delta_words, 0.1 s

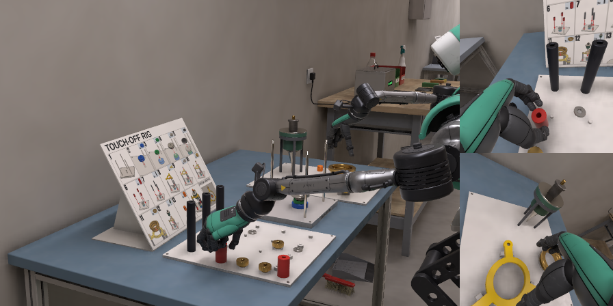R 374 451 1905, 0 100 0, -47 0 88, 96, tips 15 -12 123, 21 106 124, 4 106 125, -13 107 122, -28 104 102. L -17 544 1299, -2 90 43, 100 0 3, 35, tips 15 -22 125, 24 -71 125, 6 -72 125, -10 -40 66, -22 -39 60. Base. Camera 587, 0 24 97, 100 -1 0

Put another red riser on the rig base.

R right 0 L down 6 tipaway 0 open 1t500500500r500500500l500500500 B500500500
